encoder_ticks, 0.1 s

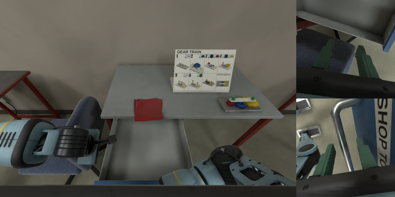R joints 57 7 -118 102 -157 81 28, 196 7 693, 26 0 -97, 97 -1 26, 40. L joints 82 54 -99 138 43 -82 0, 335 201 915, 34 0 -94, -94 1 -34, 41. Torso joints 501. Base. Head 0 45. Camera 117 0 1428, 71 0 -71, 0 -100 0
2692,2126,702,3204,265,2974,2361,40,2980,2658,918,3623,2541,1112,2044,41,501,0,0,2048,2049,2561

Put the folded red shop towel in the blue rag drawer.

2699,2130,709,3223,275,2985,2360,40,2979,2651,919,3616,2540,1111,2045,41,501,0,0,2048,2049,2561
